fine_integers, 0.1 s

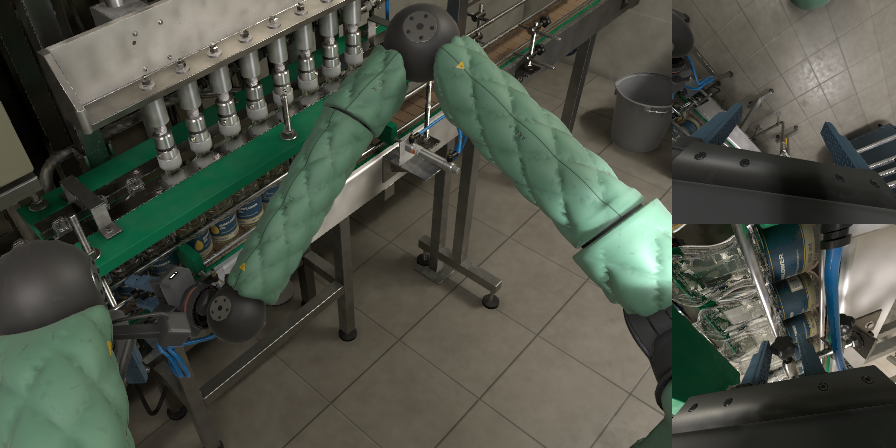R 884 -410 987, 87 -44 -22, -17 16 -97, 36. L 766 -57 1189, 0 0 -100, 0 100 0, 110. Camera 515 264 1770, 4 -72 -69, -100 0 -5
88416,-40993,98670,-10024,17645,-13441,3603,76621,-5746,118908,10,-31391,-35,11000

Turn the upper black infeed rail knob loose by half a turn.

88361,-40964,98715,-10018,17603,-13475,294,76569,-5725,118944,17,-31378,-43,11000
